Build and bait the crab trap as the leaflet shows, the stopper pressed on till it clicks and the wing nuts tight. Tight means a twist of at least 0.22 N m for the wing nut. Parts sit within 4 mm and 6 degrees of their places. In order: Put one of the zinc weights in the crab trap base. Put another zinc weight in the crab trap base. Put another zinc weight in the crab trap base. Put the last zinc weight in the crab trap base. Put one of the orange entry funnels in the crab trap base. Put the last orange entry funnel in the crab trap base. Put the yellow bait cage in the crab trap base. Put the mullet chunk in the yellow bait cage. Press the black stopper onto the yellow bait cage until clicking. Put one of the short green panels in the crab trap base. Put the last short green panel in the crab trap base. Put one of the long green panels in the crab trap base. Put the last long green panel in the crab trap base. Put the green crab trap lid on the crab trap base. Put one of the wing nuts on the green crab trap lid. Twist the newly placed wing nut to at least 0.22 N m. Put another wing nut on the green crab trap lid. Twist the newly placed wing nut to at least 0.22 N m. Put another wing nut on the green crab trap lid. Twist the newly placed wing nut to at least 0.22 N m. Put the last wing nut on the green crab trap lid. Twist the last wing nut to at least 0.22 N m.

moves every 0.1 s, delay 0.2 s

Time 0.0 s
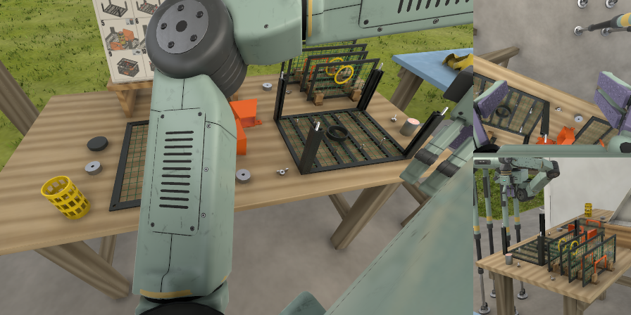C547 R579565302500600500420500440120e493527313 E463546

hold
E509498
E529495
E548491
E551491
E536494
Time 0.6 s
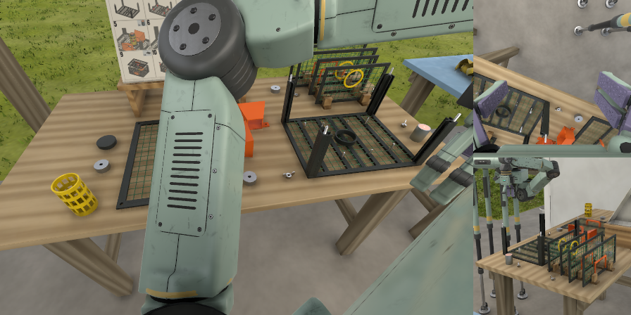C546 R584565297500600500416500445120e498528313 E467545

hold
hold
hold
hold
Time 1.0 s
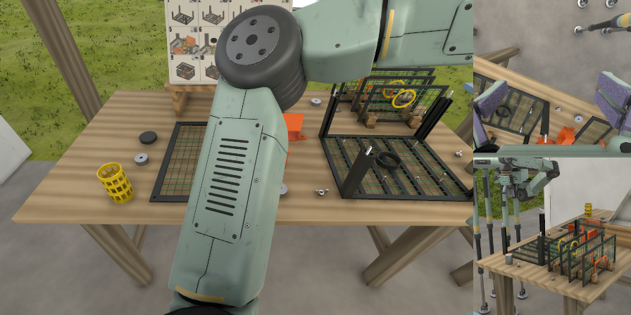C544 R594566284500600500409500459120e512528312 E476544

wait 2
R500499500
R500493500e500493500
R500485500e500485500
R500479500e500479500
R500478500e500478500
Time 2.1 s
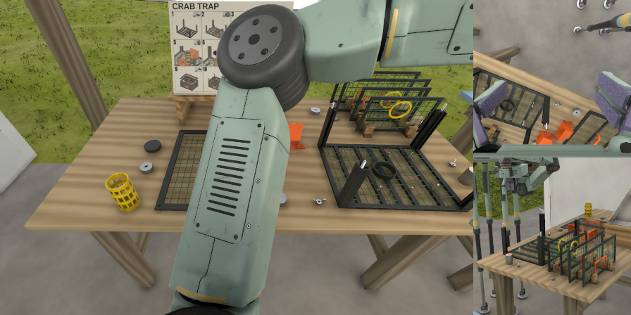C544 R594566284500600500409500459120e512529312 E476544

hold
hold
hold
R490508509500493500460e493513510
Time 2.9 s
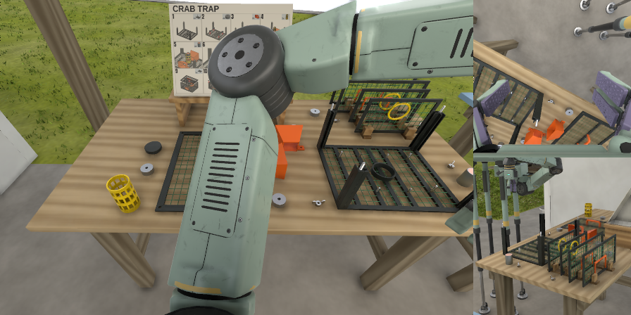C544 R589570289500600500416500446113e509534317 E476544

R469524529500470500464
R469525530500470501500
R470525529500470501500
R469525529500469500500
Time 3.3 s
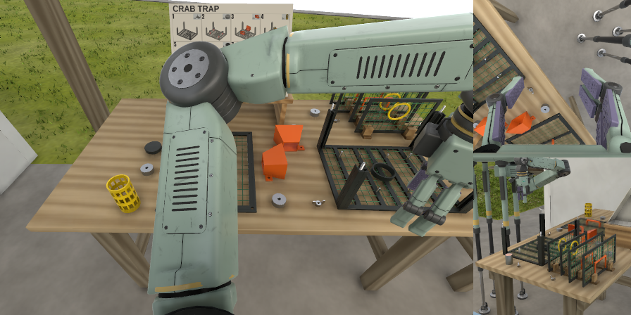C544 R576582302501600500447500415078e491540321 E476544

R469525529500470500500
R470525529500470500500e466509495
R469525529500469500500e467522499
R469525529500469500500e470522498
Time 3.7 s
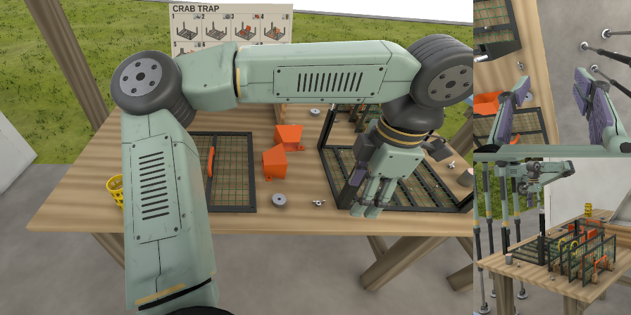C544 R562593314500600500491500400065e474542319 E476544

R469525529500469500500e471515494
R470525528500470501500
R470525529500471501500
R471524528501473500500
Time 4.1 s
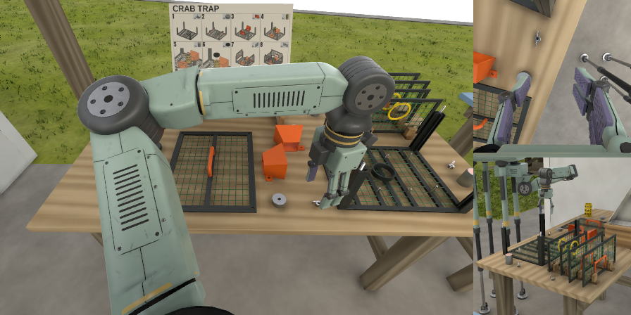C544 R549604327500600500537500407065e461550317 E476544

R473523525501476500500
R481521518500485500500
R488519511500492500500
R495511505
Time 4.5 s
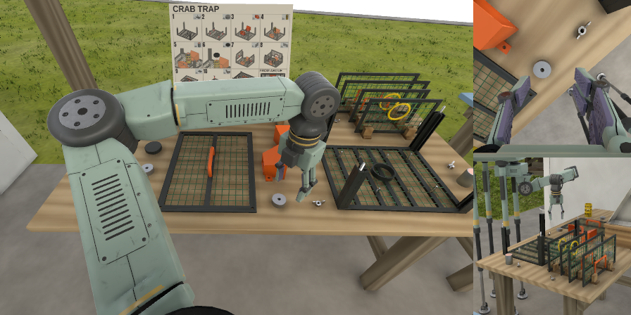C544 R537615338500600500569500428065e451553313 E476544

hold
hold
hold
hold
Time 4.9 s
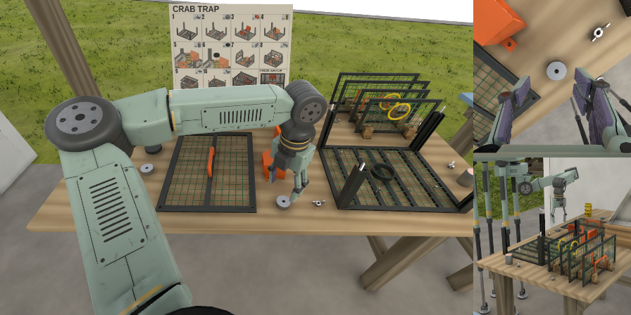C544 R535618340500600500572500431065e448556313 E476544

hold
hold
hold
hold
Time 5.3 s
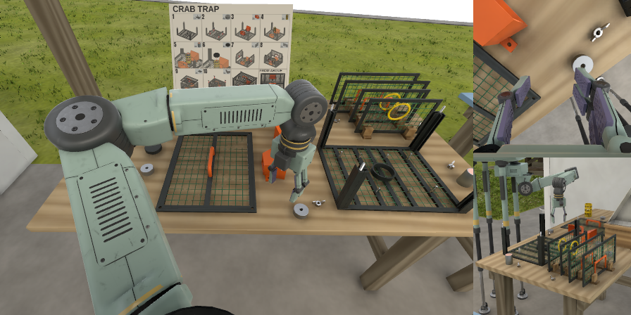C544 R535618340500600500572500430065e448556313 E476544

R513498491
R527496482
R536495476
R536497475
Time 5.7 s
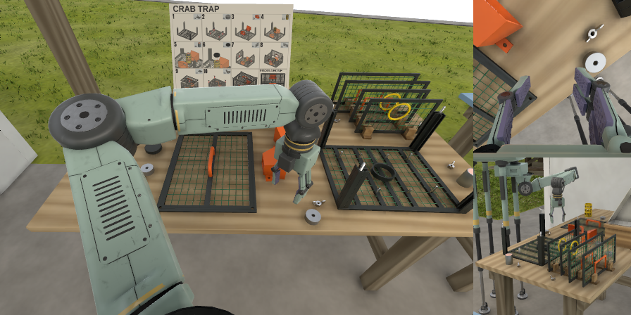C544 R539618337500600500572500430065e450555313 E476544

R528502481500499500500
R516507489
R507506495
hold
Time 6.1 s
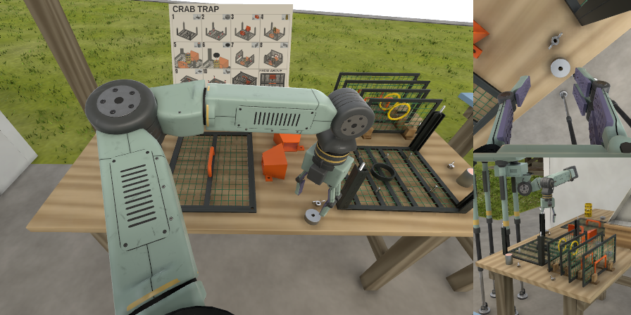C544 R552618329500600500572501431065e461552318 E476544

hold
R504515498500501499500
R507531496
R505535497
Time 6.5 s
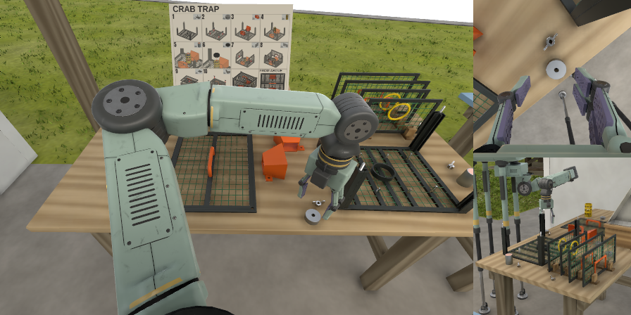C544 R553619328500600500572500431065e463553319 E476544

R501530499
R500518500
R500506500
hold
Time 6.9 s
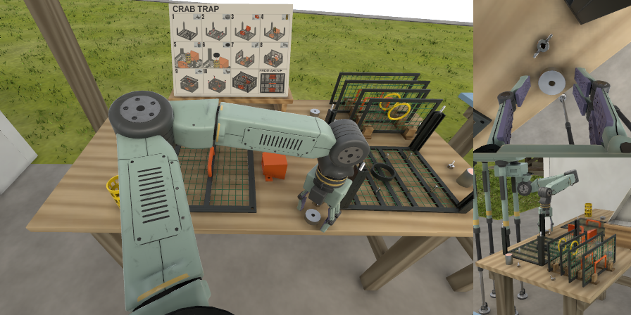C544 R554633327500600500572500430065e465558322 E476544

hold
hold
R500500500500500500460
hold
hold
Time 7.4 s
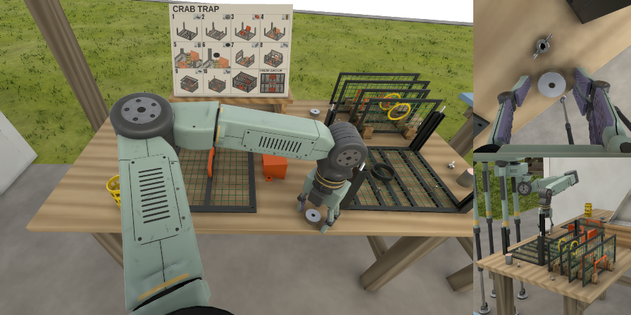C544 R554633327501600500572500430065e465559322 E476544

hold
hold
hold
hold
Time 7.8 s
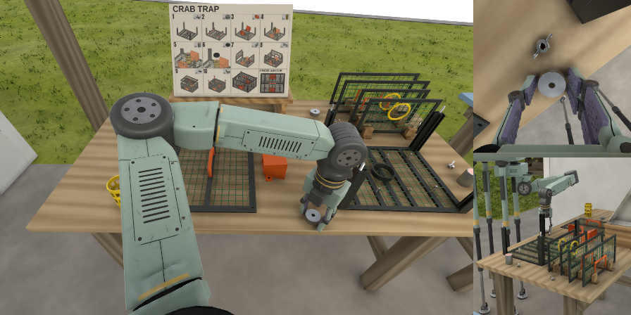C544 R554634327501600500572500430042e465559322 E476544

hold
hold
hold
R500484500
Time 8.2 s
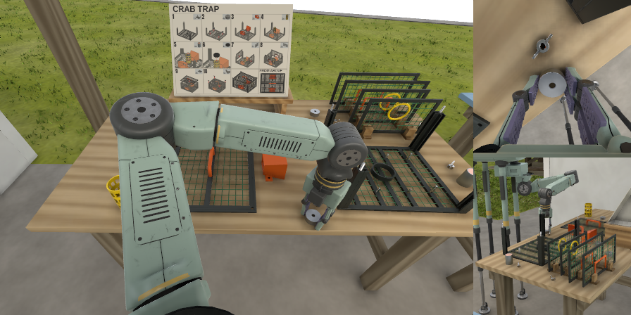C544 R554634327500600500572500430038e465559322 E476544

R500467503
R501458515500495500500
R504458530500490500500
R510469543500484500500e516492503
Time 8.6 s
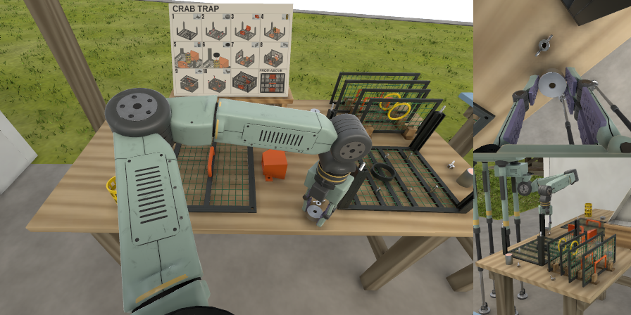C544 R554627327501600500572500430038e464556321 E476544

R518484548500480500500
R529495546500477500500
R539501535501476501500
R549504520501476501500
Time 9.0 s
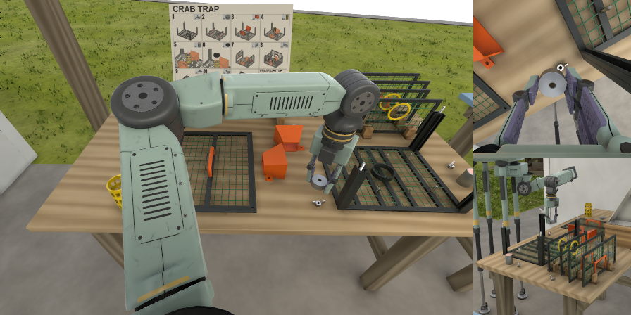C544 R559613344501600500585499448038e471552322 E476544

R554505506502477500500
R554507495502479499500
R547510488501483499500
R531516489500489499500
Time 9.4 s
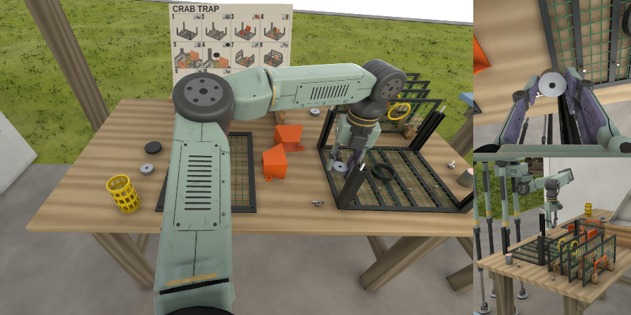C544 R578615354499600499598500480038e492552326 E476544

R515519493501495499500
R504514497
R501505499500500500500
hold
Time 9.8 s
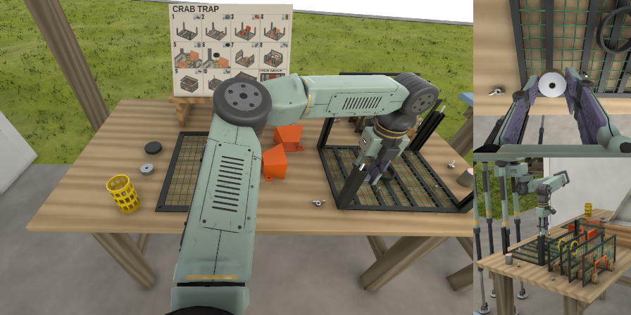C544 R592621350500600500600500498038e504555326 E476544

hold
R496508500
R493517501
R495522501
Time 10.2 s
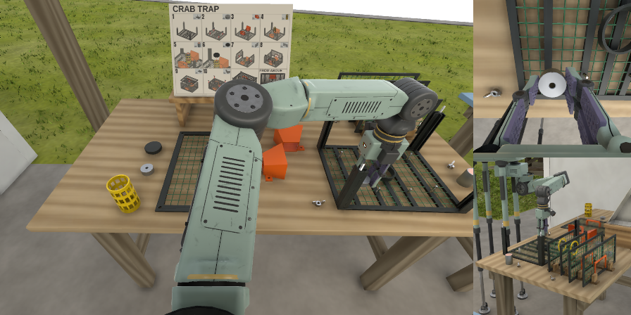C544 R592622350500600500600500498038e505556326 E476544

R497524501
R497526501
hold
hold
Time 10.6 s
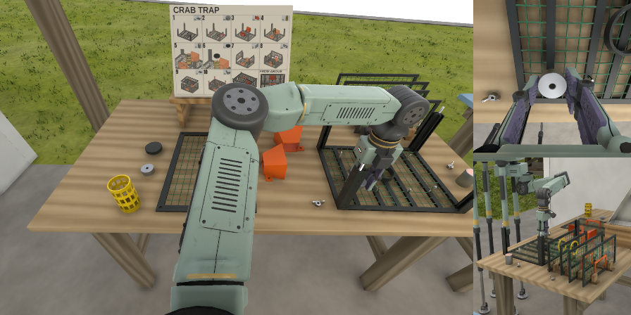C544 R591626351500600501600500498038e504558328 E476544

hold
hold
hold
R500488500
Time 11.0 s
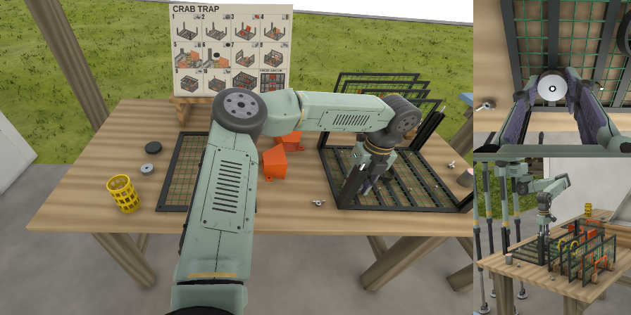C544 R590631350500600500600500498038e503560328 E476544

R500477500
R500473500
R500477500
R500486500
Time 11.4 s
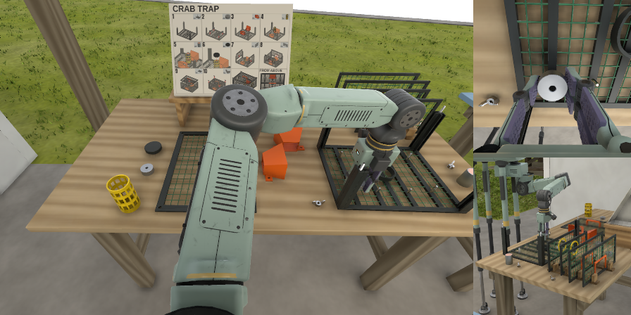C544 R590627350500600500600500498038e503558327 E476544

hold
hold
hold
R490490504
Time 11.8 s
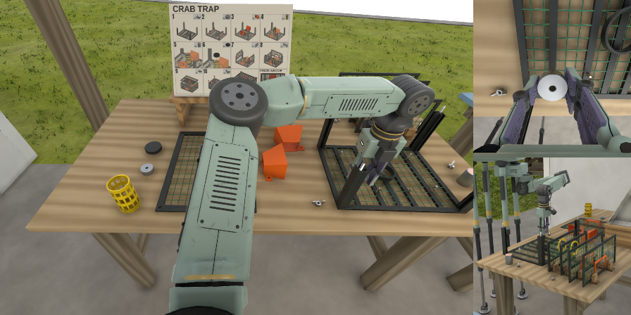C544 R590620350500600500600500498037e503555326 E476544

R477483508
R459491515
R447507520
R444516522
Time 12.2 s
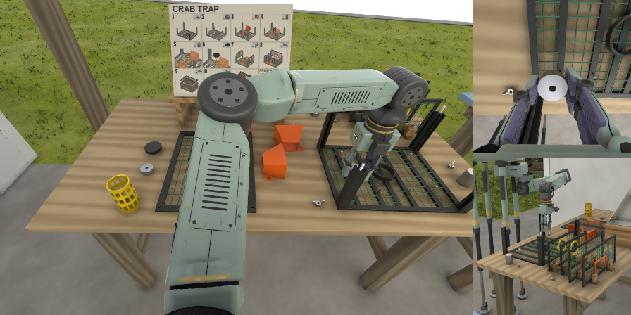C544 R583616353500600501600500498037e499553326 E476544

R448518520
R463518514
R478517508
R491511504
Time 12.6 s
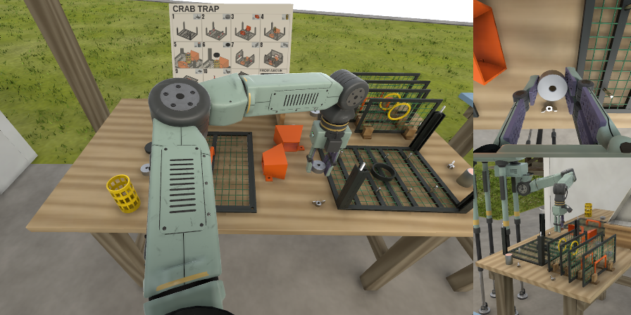C544 R561623361501600500600499498037e480554325 E476544

R497504502
hold
hold
hold
R500501499
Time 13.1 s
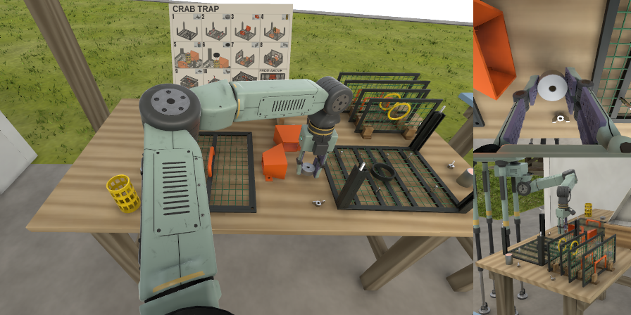C544 R557627363500600500600500498037e475557325 E476544

R500504499
R500505500
R500505500
R500505500
R500505500
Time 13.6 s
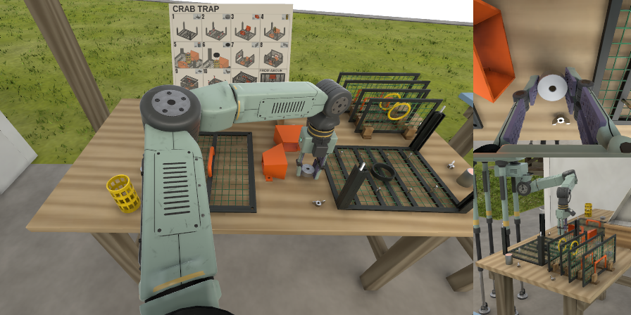C544 R557629363500600500600500498037e475557325 E476544

R500505500
R500505500
R500505500
R500504500
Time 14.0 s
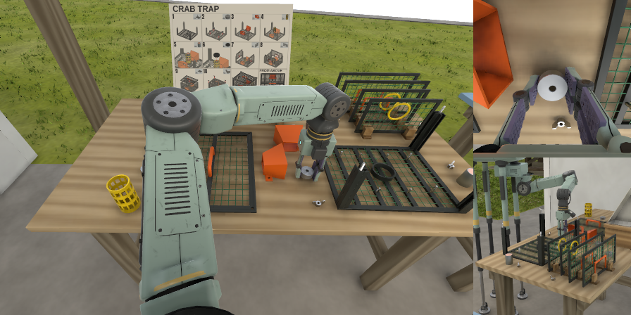C544 R557631363500600500600500498037e475558325 E476544

R500504500
R500504500
R500503500
hold
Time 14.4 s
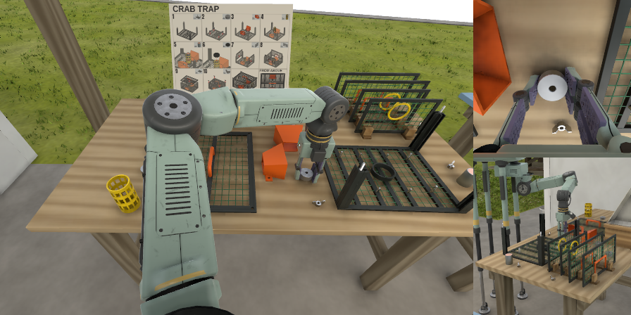C544 R557633363500600500600500498037e475559325 E476544

hold
hold
R500500500500500500528
hold
hold
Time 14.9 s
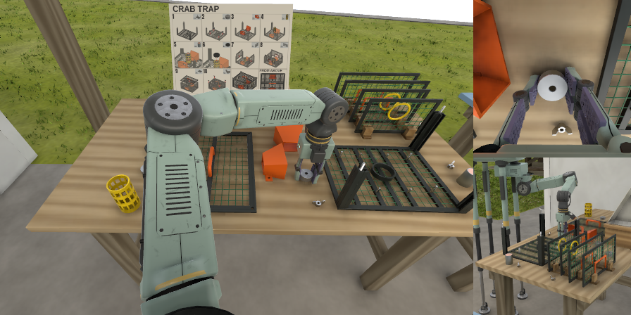C544 R557634363500600500600500498037e475560325 E476544

hold
hold
hold
hold
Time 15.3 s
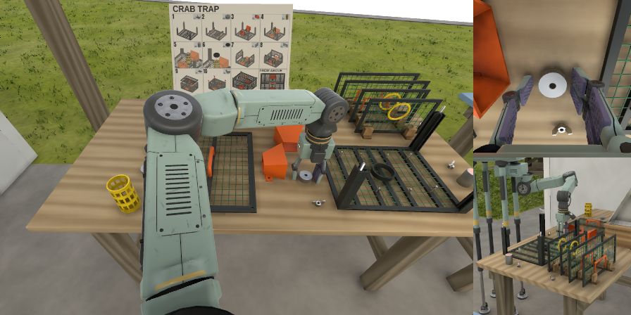C544 R557634363500600500600500498061e475560326 E476544

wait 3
R500484500500497500500
R500468500500492500500
R500464500500482500500
R500471499500472500500
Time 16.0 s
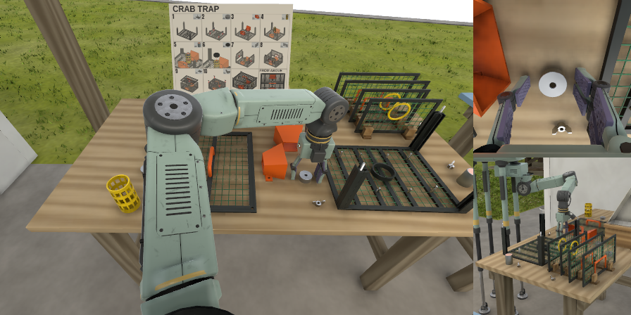C544 R557632363500600500600500499066e475559325 E476544

R501478500500468500500
R500485500500470500500
R500496500500479500500
R500503501500487500500
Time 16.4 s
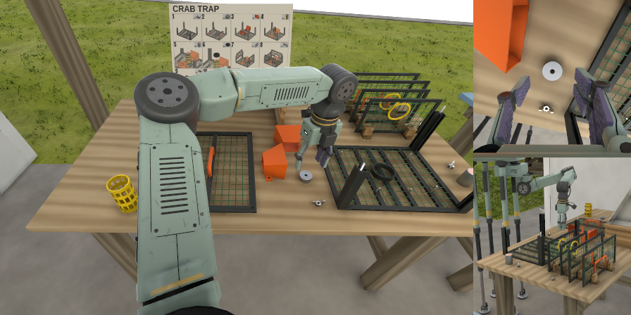C544 R557618363500600501594500535066e476550323 E476544

R500505500
R500502500
R500500500500500500500
hold
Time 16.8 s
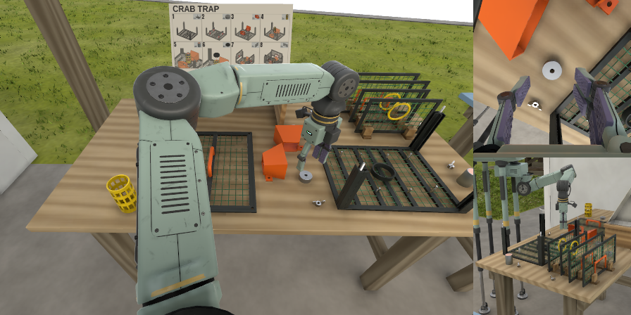C544 R557618363500600501584500555066e476549322 E476544

R500503500
R500517500
R500531500499500500500
R500535500
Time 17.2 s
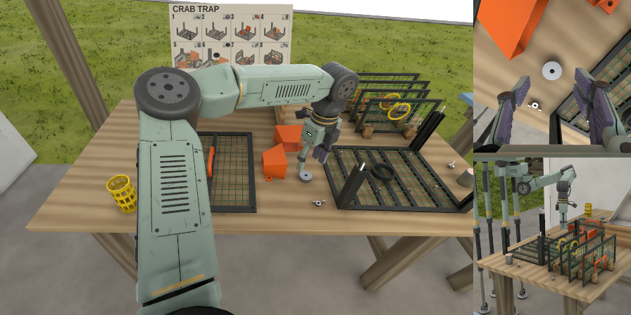C544 R557619363500600501584499555066e476549322 E476544

R500529500
R500517499
hold
hold
